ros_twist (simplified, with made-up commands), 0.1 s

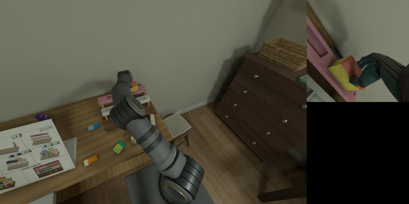R 689 -3 166, 12 -30 -95, 99 0 13, 26, tips 12 20 104, 20 59 105, 5 60 105. Base. Camera 12 127 735, 61 -28 -74, -41 -91 0

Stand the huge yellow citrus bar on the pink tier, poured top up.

twist: {linear: {x: 0.000, y: 0.000, z: 0.000}, angular: {x: 0.00, y: 0.00, z: 0.00}}
gripper: {position: 0.020}
thumb: {thumb_x: -0.005, thumb_y: -0.080, thumb_z: 0.020}
index: {index_x: 0.005, index_y: 0.040, index_z: 0.010}
middle: {middle_x: 0.000, middle_y: 0.040, middle_z: 0.010}
cmd_vel: {linear: {x: 0.000, y: 0.000}, angular: {z: 0.00}}
